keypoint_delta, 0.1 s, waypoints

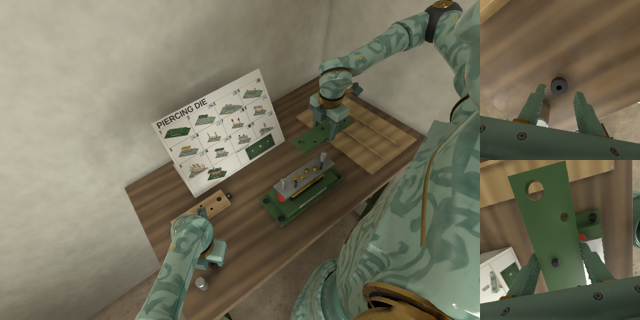R 197 615 564, 0 100 0, 55 0 -84, 58. L -169 731 210, 0 100 0, 98 0 -18, 42. Base. Camera 779, -9 79 61, 99 12 0

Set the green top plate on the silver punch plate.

R451490370505500492491500508 L499501500500499498500499498 B500500501
